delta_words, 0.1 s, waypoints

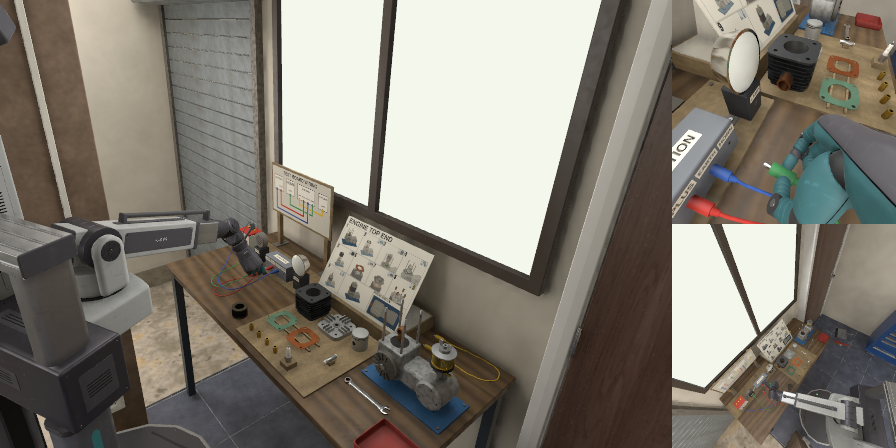R -270 888 1505, 18 86 48, 62 28 -74, 0, tips 17 36 104, 19 58 104, 7 33 70, -8 29 64, -17 31 57. Base. Camera 1729, 2 40 91, 100 -4 0

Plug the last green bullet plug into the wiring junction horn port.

R right 42 down 26 tipaway 3 ccw 8 tipleft 2t502512492i503487492m500500500r500500499l501500501 B500500500
